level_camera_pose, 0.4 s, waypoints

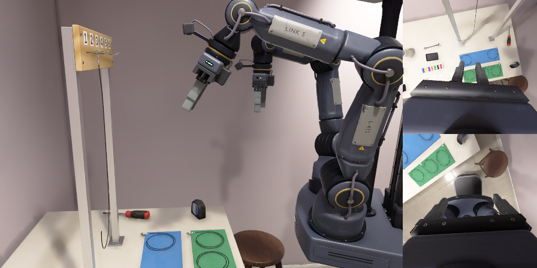R 218 162 1093, 0 100 0, 34 0 94, 110. L -26 100 695, -50 87 6, 18 4 98, 26. Camera 1395, 0 24 97, 100 -1 0
R554541523500600500534500594110 L493525424450587506518504598026

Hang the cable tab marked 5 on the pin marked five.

L479512427418557503504500600026
